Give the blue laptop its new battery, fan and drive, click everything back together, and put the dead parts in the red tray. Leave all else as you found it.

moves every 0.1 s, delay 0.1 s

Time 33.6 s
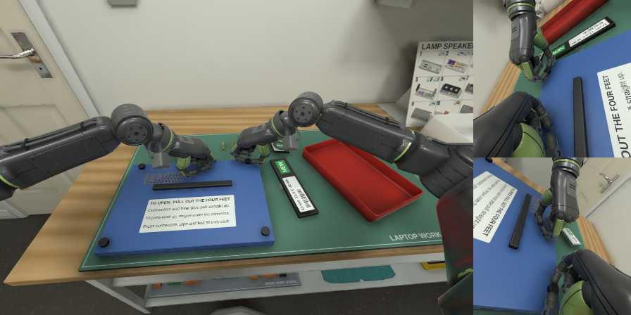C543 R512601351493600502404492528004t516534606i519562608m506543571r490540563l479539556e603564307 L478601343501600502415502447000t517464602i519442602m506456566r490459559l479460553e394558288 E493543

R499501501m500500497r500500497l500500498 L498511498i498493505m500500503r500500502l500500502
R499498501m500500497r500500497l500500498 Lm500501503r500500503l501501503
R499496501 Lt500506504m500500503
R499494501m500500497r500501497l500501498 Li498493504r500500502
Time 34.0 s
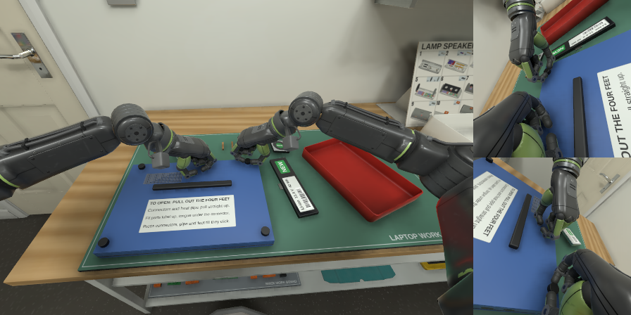C543 R512601351493600502404493528003t517534606i518562608m506544567r490540559l479540554e603564307 L478601343501600502415502447001t517465602i519441603m506456569r490459561l479460555e394558288 E493543

R499492501 Lm500500502r500500502l500500501
R499491500 Ll500500501
R499495499m500501498r499501499l500501499 Lt500506504l500500501
Rt504525480i507472478m500501498r499501499 Lm500500501
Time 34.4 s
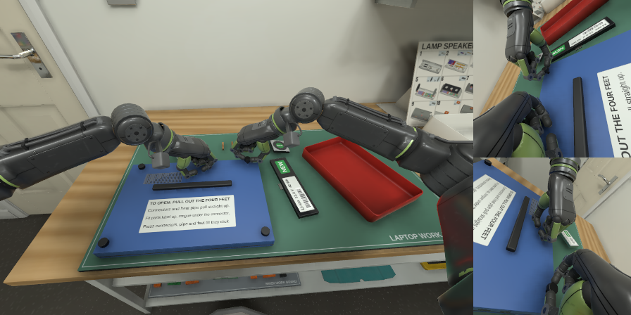C543 R512599351493600502404492528003t518535607i518562608m506544565r490541557l479541552e603563307 L478601343501600502415502447002t517465602i519440603m507457571r490459563l479460557e394558288 E493543

Rt503522484i506475482m500500497r500501498l500501498 Li499494504
R499500500t502518487i505478486m500501497r500501498
Rt501514491i504482490
Rt501512492i503486492m500501500r500502499 Lr500501501l500500501
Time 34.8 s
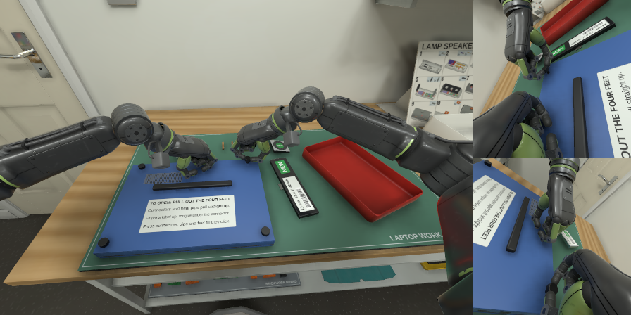C543 R512598352493600502404492528004t518534607i518561608m506545561r490542555l478542550e603563307 L478601343501600502415502447002t517465602i519439603m507457572r490459563l479460557e394558288 E493543

Rt500510494i502489494
R500500501t500508495i502491495m500500501r500501500
R500502501t500506497i501493496m500500501l500500501
R500504500t500505498i501494497
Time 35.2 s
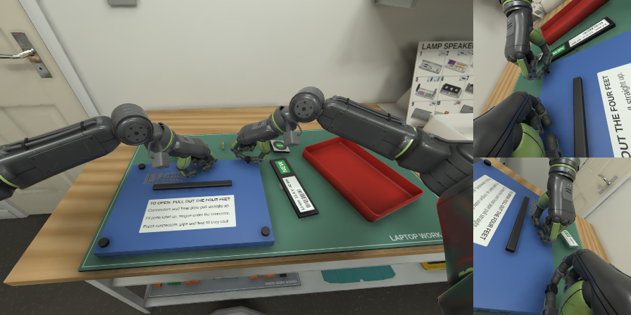C543 R512599352493600502404492528005t518533606i518561608m506545561r490544555l478542550e602563307 L478601343501600502415502447002t517465602i519439603m507457572r490460564l478460558e394558288 E493543

R500505500t500504498r499500501
R500504500i501495498
Ri501496498m500500501
Rt500504498
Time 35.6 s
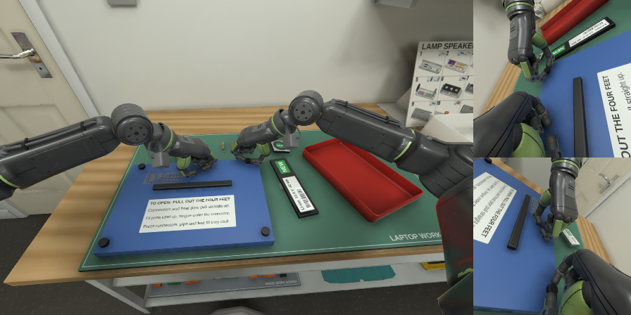C543 R512600352493600502404492528005t518533606i518561608m506545562r490543556l478542551e603564307 L478601343501600502415502447002t517465602i519439603m507457572r490460564l478460558e394558288 E493543

Rm500499501r500499501l501499501
Rt500503498m500499501
Rt500502499i500497499 L498510498
Rt500501500i500499500m500501500r500501500l500501500 L498504498t500507504m500500501
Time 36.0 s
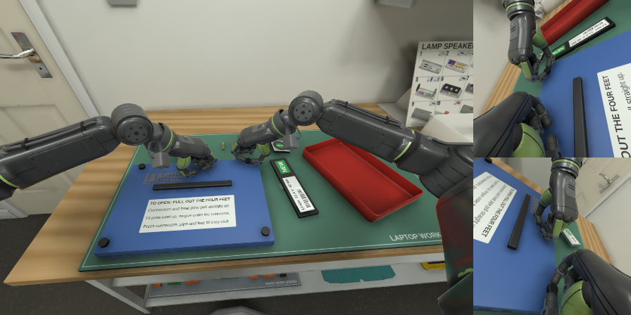C543 R512601352493600502404492528005t518533606i518561608m506544563r490542557l478541552e603564307 L478601343501600502415502447003t517465602i519439603m507457572r490460564l478460558e394558288 E493543

Rt500499500i500501500r500501499l500501499 L497496499t500508504i498493504m500500502r500500501l501500501
Rt500497500i500503500 L489486500500499500500t500508503r500500502
R500498499t500494501i500505499 L478478502501498499500i499496502
R497492498t499492501i499508499m500499504r500500503l501498502 L463482502501497498500m500500501
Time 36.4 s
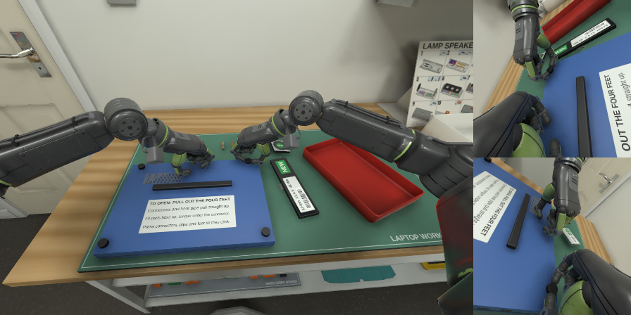C543 R512601351493600502404493528009t518531606i518563608m506545563r490543556l478542551e603564306 L474597342501600501416501447014t517474606i517432607m507457574r490460566l479461559e393557286 E493543

R493486497500501500500t499496500i499505500m500500506r500498506l500499503 L452492504501496498500e477499474
R481487494500503499500m500500506r500499504l501498506e489489509 L447499505501495498500e478501470
R469492492500505498500m500500505r500498505l500499503 L448499505502495498500e481503473
R458496490500506498500m500499504r500499504l501498503 L453500504502496498500e484505475
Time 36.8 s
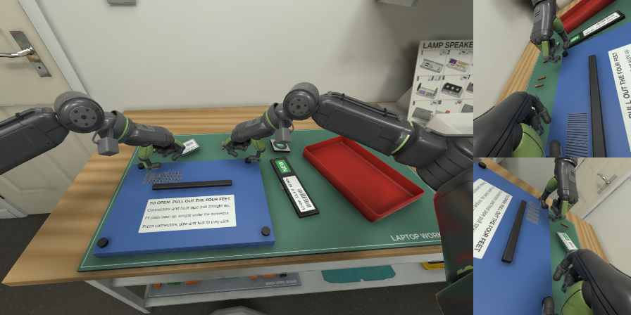C543 R508596351493600502405493530017t517525607i517569608m506545569r490542561l478540554e600560308 L456593345503600503419504442016t517475606i517431608m507457574r490460566l479460559e384556276 E493543

R452498488499507498500m500499504r500498503l501499503 L460499504502497498500e488502480
R451500487499507497500r500500502 L471500503501498499500
R453500488499507497500r500500502 L481499501500498500500
R458498489499506499500l500501501 L492499500500499500500
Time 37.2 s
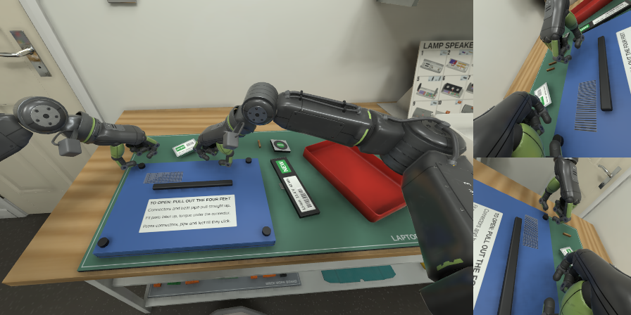C543 R486595345498600501409498540016t517525606i517569608m506544574r490540565l479539559e586556316 L438593347506600506422508438016t517475606i517431608m507457574r490460566l479460559e379557267 E493543

R465499490499505499500
R474499493500504499500
R484499496
R493499498500501500500
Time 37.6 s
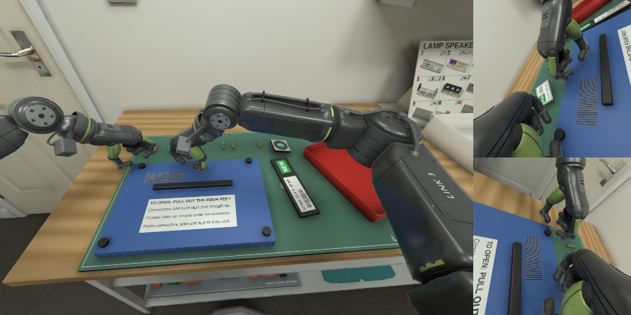C543 R472595342501600500412500547016t517525606i517569608m506544574r490540566l479539559e570554320 L437593347506600506422508438016t517475606i517431608m507457574r490460566l479460559e378557266 E493543

hold
hold
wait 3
R502499498
L502498499
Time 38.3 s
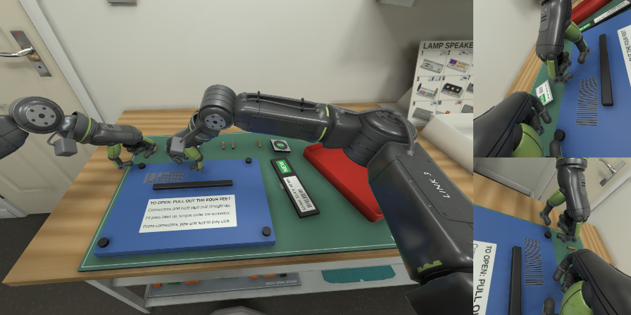C543 R471595342500600500412501547016t517525606i517569608m506544574r490540566l479539559e568554320 L437593347506600506422508438016t517475606i517431608m507457574r490460566l479460559e378557266 E493543

hold
hold
hold
R501506499t500502499i500498499 L501505499
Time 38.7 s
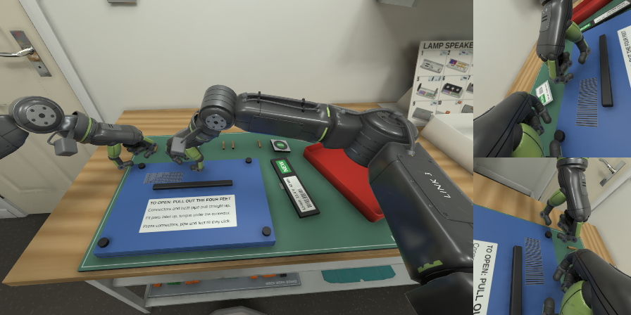C543 R471595342500600500412501547016t517525606i517569608m506544574r490540566l479539559e568554320 L437593347506600506422508438016t517475606i517431608m507457574r490460566l479460559e378557266 E493543

R501513499t501504499i501495498m500500498r500500498l500500498 L501511498
R501516500t500501500i500498500m500499500r500500499l500499500 L501513498
R501514500t500503499i500497499m500500499r500500499l500500499 L501511499
R501508499t500499500i500500501m500500501r500500501l501500501 L501506499
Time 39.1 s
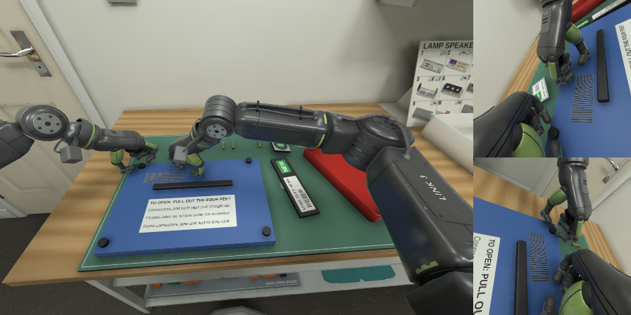C543 R471601342500600500412500547012t517528606i518565607m506543573r490540565l478539559e568557320 L437598347506600506422508438016t517475606i517431608m507457574r490460566l479460559e378559266 E493543

Ri500502502
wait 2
R502507499t500499502i499503503 Lt501496501i501505500
R502510498500500499500t500498502
R502512498 L501501500i501505500
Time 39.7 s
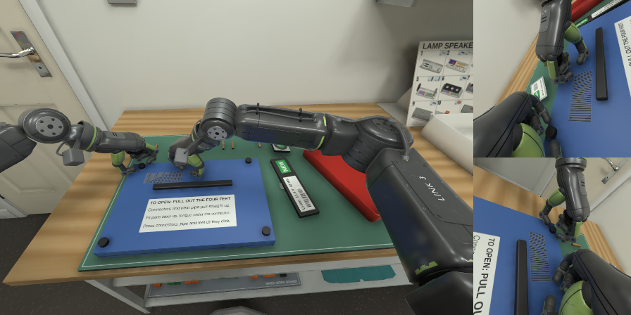C543 R471601342499600500412499547011t517528605i518565606m506544574r490540566l479539559e568558321 L437599347506600506422508438015t517474606i517432608m507457574r490460566l479460559e378559266 E493543

R502514498t501498503i499504504 Lt500498500i500505500
Lt500498500i500505500
Rt501497503 Lt500498500i500501499
Rt501497504i499505504 L500501500t500497500
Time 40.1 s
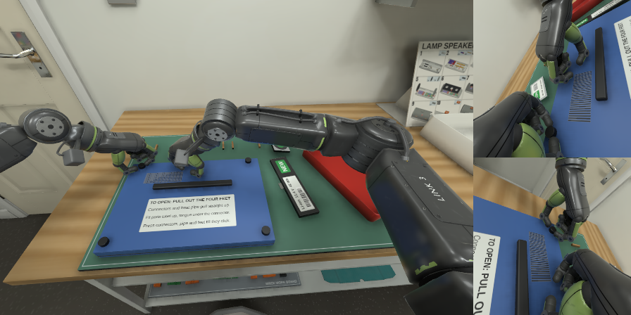C543 R470601342499600501412498547011t517529605i518565606m506544574r490540566l479539559e568558321 L437599347506600506422508438007t517470606i518438608m507457574r490460566l479460559e378559266 E493543

Lt500497501i500499500
Rt501496504i499505505 Lt500497501
Ri498506505 Lt500497501
Rt501495505 Lt501496498i501506497m500500499
Lt503484490i504518489m500500497r500500498l500500498
Ri498507505 Lt504474481i506526480r500500497
R502515499 Lt505470478i507528477m500500497r500500497l500500497
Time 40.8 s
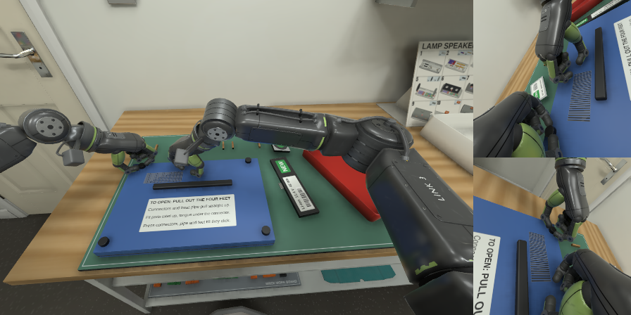C543 R470601342499600501412499547011t517529606i518565607m506544574r490540566l479539559e568558321 L437599347506600506422508438004t517466606i518438608m507457573r490460566l479460559e378559266 E493543

Rt501494505 L501498501i507529477m500500497r500500497
Rt502494505i498508505 L501495501m500500497r500500497l501499498
Rt502493505 L501493501t505472479i507528478m500500497r500500497l501499498
L501492501i507529477m500500497r500500497l500499498
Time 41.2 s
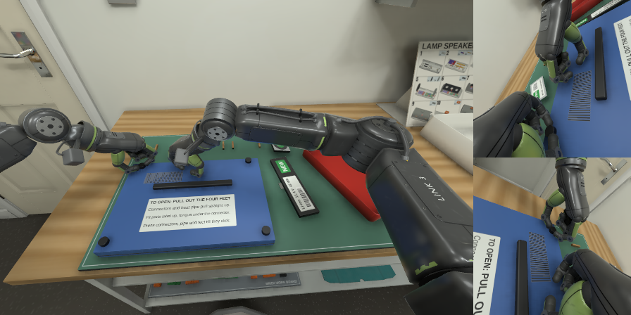C543 R470601342499600501412499547011t517529606i518565607m506544574r490540566l479539559e568558321 L437599347506600505422508438003t518465607i518437608m507457569r490460562l479460556e378559267 E493543

Ri498509505 L501491501t504471476i507530475m500500497l500500498
L501490501t505470475i508531474m500500497r500499497l500500498
Ri498509505 L501497500t504471477i507530477m500500497l500499498
Rt502493505i498509505 Lt503475481i506527481m500500497r500499498l500499498
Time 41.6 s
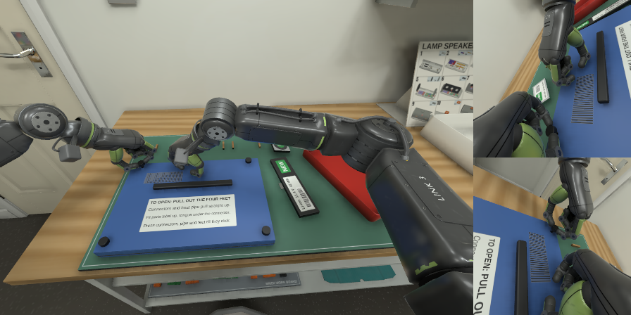C543 R470601342499600501412499547011t517528606i517566607m506544574r490540566l479539559e568558321 L437596347506600506422509438003t518465607i518437608m507456565r490460559l479459553e378559267 E493543

Rt502492505 Lt502478484i505524484m500500497r500499497l500499498
Ri498510505 Lt501482488i504521488m500499498
Lt501485490i503517490r499499499
Lm500498500r499498500
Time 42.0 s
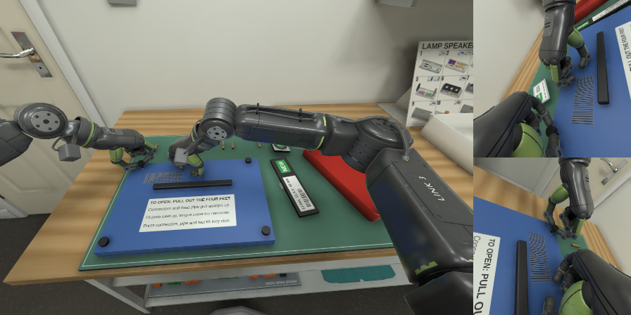C543 R470601342499600501412499547012t517528606i517566608m506544574r490540566l479539559e568558321 L437596347506600506422508438003t518465607i518438609m507456562r491459555l478458551e378559267 E493543

Rt502492504 L500501501
L500501502
Lt503483489i500518489m500500501
Rt503492503
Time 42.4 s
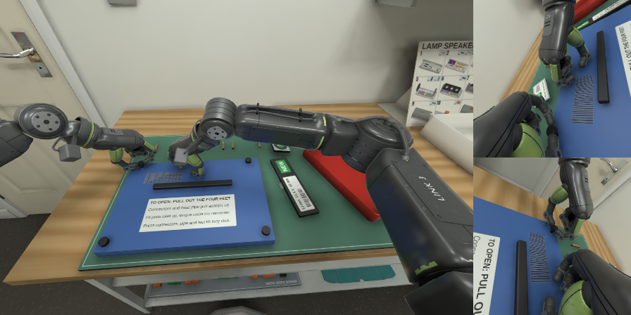C543 R470601342499600501412499547012t517528606i517566608m506544574r490540566l479539559e568558321 L437596347506600506422508438004t517465607i522438609m507454562r490457555l478458550e378559267 E493543

Rt502494502i499505503 Lt504482489i501519488
Rt500501500i500498500m500500499r500500499 Lt503481488
Rt500507498i501492497m500500497r500500497l500500498 Lt502484491i502516491
Rt501513496i502487495 L500500501t501488493i502513493
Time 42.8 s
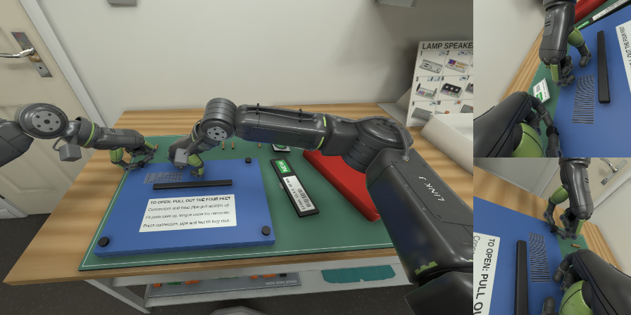C543 R470601342499600501412499547014t517527605i517566607m506544574r490540566l479539559e568558321 L437596347506600506422508438004t518466607i518438609m507454562r490457555l478458550e378559267 E493543

Rt502513497i502488496m500500497r500500497l501500497 L500501501t501493496i499509496m500500499
Rt501507500i500496500m500500497r500500497 L501503500t502494497i497508496
Rt501501502i499503503m500500497l501501498 L501503500t502494497i501507497
Rt501496503i499506504m500500497r500500497l500500498 L500504500t501494497i501506497m500500501
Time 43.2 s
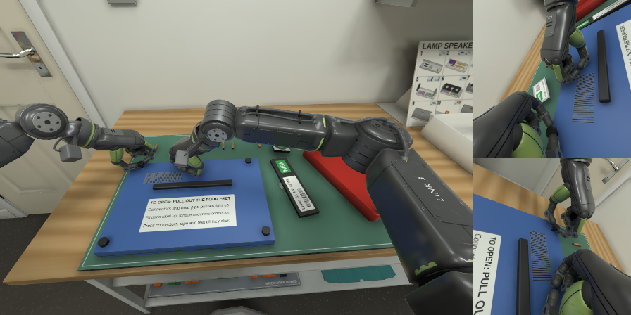C543 R470602342500600501412499547000t517538601i520555602m507544570r490540562l479539556e568559321 L437597347506600506422508438005t518466607i518439609m507454562r490457555l478458550e378559267 E493543

Rt500494504i498507505m500500497l500500498 L500504500t501495497i501505497
Rt500493504i498508505m500500497r500501497l500500498 L501502500r500500501l500500501
Rt500492504i498509505m500501498 Lt500495498m500501501
Rm500501500r500502499l500501500
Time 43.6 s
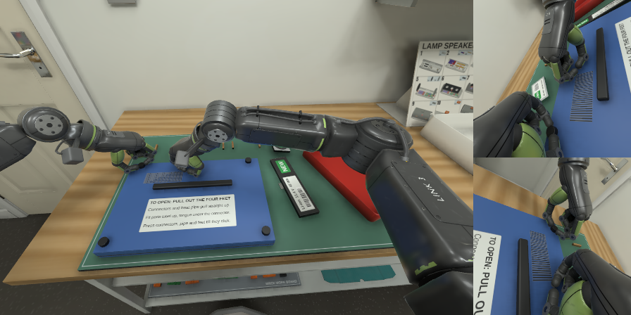C543 R470602342499600501412499547000t517537601i519556602m507544566r490540559l479540554e568559321 L437598347506600506422508438005t518467606i518439608m507454563r490457556l478458551e378559266 E493543

R503511499t500493504i498508505m500500502r500501501
R503507499m500499503r500500503l500500502 Lt500498499i500503499
R503500499t500493504m500499504l500500502 Lt501500500i500501500m500499500
R502489499r500499503l500499503 Lt500502500i500498500
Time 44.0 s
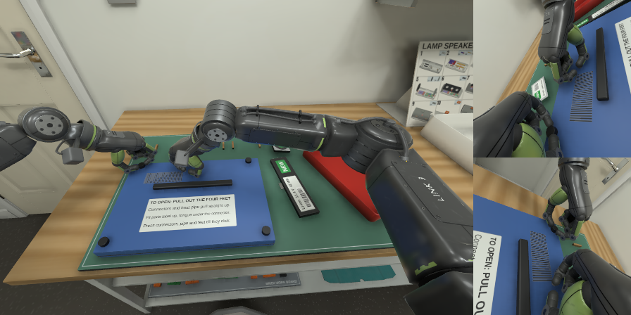C543 R471602342500600501412499547002t517535602i519559603m507544567r490542559l479540554e568558321 L437598347506600506422508438005t518467606i518439608m507455563r490457556l478458551e378559267 E493543

R502476500i499505503m500500503e499484501 Lt500505502i500495500
R501471499t500498501i499503501m499500505r500500502e498481500 L500495500t499508502i499492500m500501502r500501502l500501501
R501476498r500500502l500500502 L501489499t499508501i499494499m500502506r500502503l501503503
R501486498i500501500m500500503 L501487498t499503498i499497499m500502508r500503504l500501503
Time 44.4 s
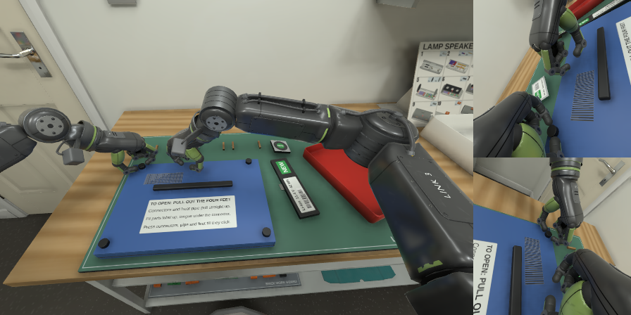C543 R471594341501600500412500547011t517528606i517566607m506543571r490541563l478539557e569553320 L437598347506600506422508438013t518472608i518434608m507455564r490457557l478458552e378559266 E493543

Rr500500502 L501490499m500501507r500501506l501501505
Rr500500502l501500501 Lt500499499i500501500m500500505l501501504
R501499499 L501499499r500500504l501501504
hold
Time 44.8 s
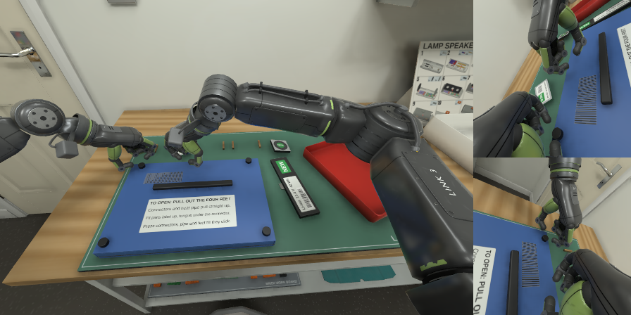C543 R471590341501600500412500547012t517528606i517567608m506543574r490541565l478539559e568551320 L437595347506600506422508438016t517475606i517431607m507457573r490460563l479461557e378558266 E493543

Rl500500501 L501498499r500500502
L499490497500501500500l500500501
L496478493500503501500
R501498499 L486478484500506501500
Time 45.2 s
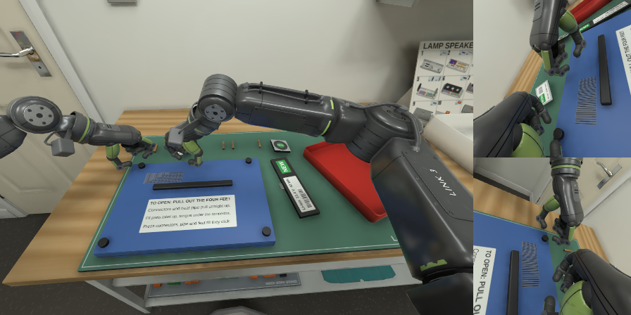C543 R471590341501600500412501547012t517528606i517567608m506543574r490541566l479539560e568551320 L436592346506600506422508439015t517475606i517432608m507457574r490460566l479461559e378558266 E493543

L474488474499510502500
L466496469498513502500
L465498468498514502500
L466499468499514502500
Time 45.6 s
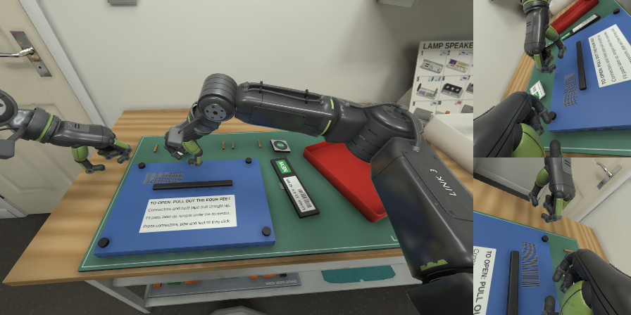C543 R471590341501600500412500547012t517528606i517567608m506543574r490541566l479539560e568551320 L424587335504600503413505452015t517475606i517432608m507457574r490460566l478461560e375556258 E493543

L466500469499514503500
L469499472499512502500
L474499476499510502500
L481499481499508502500
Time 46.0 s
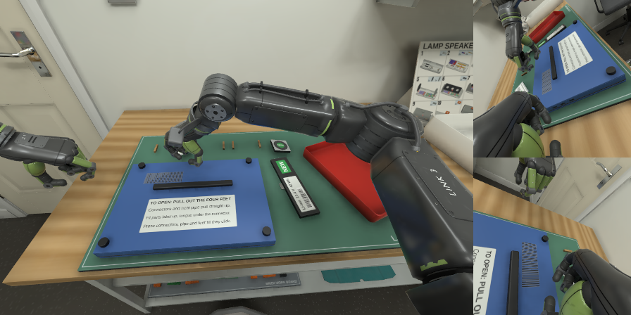C543 R471590341501600500412500547012t517528606i517567608m506543574r490541566l479539560e568551320 L409587322502600502405502469015t517475606i517432608m507457574r490460566l478461560e372556248 E493543

L488499487499506501500
L494499493
hold
hold
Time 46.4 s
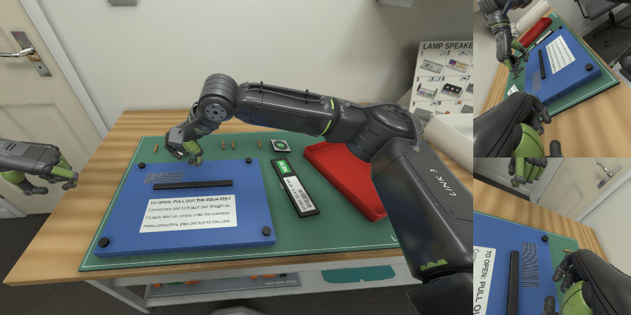C543 R471590341501600500412500547012t517528606i517567608m506543574r490541566l479539560e568551320 L404588318500600501403501476015t517475606i517432608m507457574r490460566l478461560e371556244 E493543

hold
hold
L501498499
L501497498
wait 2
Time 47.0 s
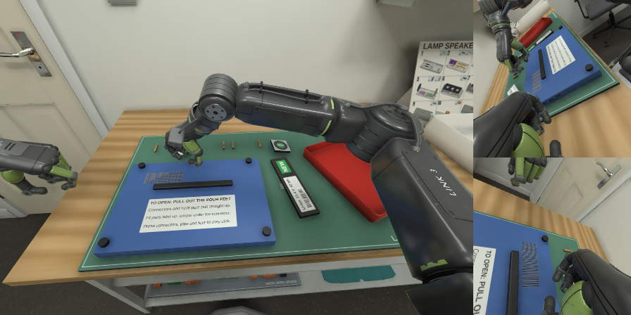C543 R471590341501600500412501547012t517528606i517567608m506543574r490541566l479539560e568551320 L404587317500600501403501476015t517475606i517432608m507457574r490460566l478461560e371556244 E493543

hold
B500504500
B501515500
B501528500
L496501499500500500500 B502539500
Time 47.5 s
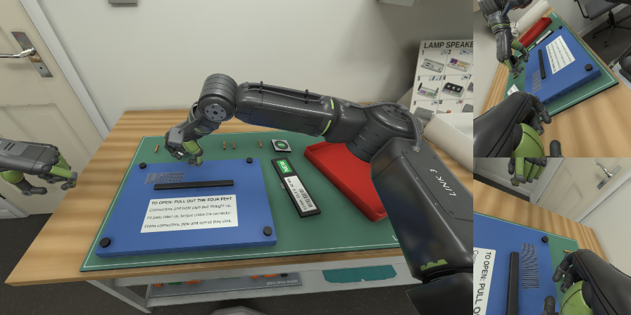C543 R471590341500600500412500547012t517528606i517567608m506543574r490541566l479539560e567551320 L404587317500600501403500476015t517475606i517432608m507457574r490460566l478461560e369556243 E493543

B502548500
B503553500
L501499499 B503553500
B503549500
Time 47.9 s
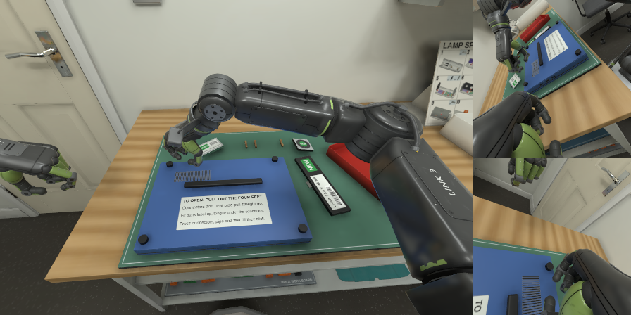C543 R471590341501600500412500547012t517528606i517567608m506543574r490541566l479539560e568551321 L404587317500600501403500476015t517475606i517432608m507457574r490460566l478461560e371556244 E493543

B502543500
B501534500
B501522500
B501509500
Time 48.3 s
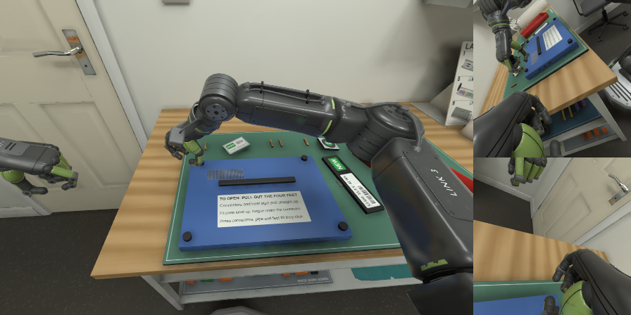C543 R472590341501600500412501547012t517528606i517567608m506543574r490541566l479539560e570551320 L405587317500600501403500476015t517475606i517432608m507457574r490460566l478461560e372556244 E493543

hold
hold
hold
hold
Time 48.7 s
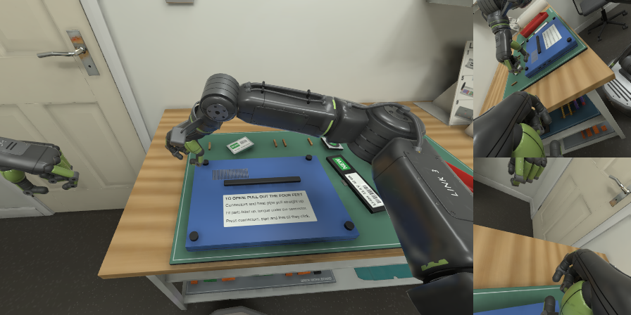C543 R472590341500600500412500547012t517528606i517567608m506543574r490541566l479539560e569551320 L405587317500600501403500476015t517475606i517432608m507457574r490460566l478461560e370556244 E493543

hold
hold
hold
hold
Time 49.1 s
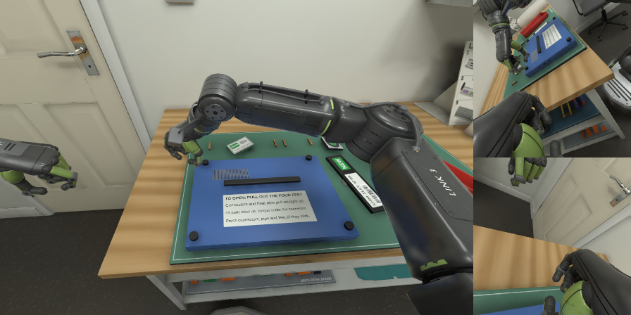C543 R471590341501600500412501547012t517528606i517567608m506543574r490541566l479539560e569551321 L404587317500600501403500476015t517475606i517432608m507457574r490460566l478461560e371556244 E493543

hold
R502495500500502500500t499495500i499505500
R504493502500505500500t498484505i498516506
R506494505501510501500t499481514i498524517
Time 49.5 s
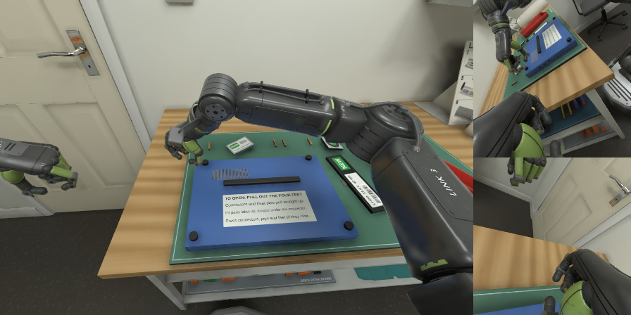C543 R472589342501600500412501548014t517527606i517568608m506543574r490541566l479539560e568551320 L404587317500600501403500476015t517475606i517432608m507457574r490460566l478461560e371556244 E493543

R509497507501514501500t499476517i499525516
R511498508501516500500t500479512
R511499509501517500500t501487504i500508501
R511499509501518501500t499494500i500503500
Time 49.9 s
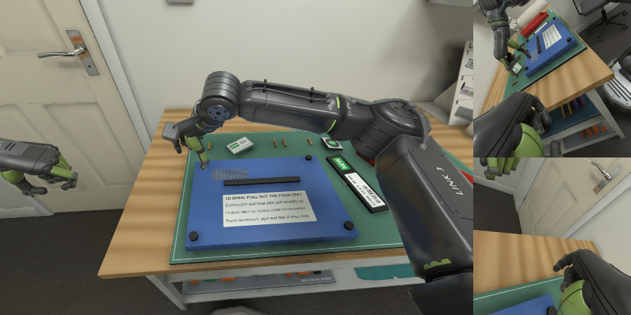C543 R475588345500600501423499564057t516499624i515598625m506543574r490541566l479539560e570549320 L404587317500600501403500476015t517475606i517432608m507457574r490460566l478461560e371556244 E493543

R511499509501519501500
R511499509501519500500t499499500
R511499509501518500500
R511499510502518500500
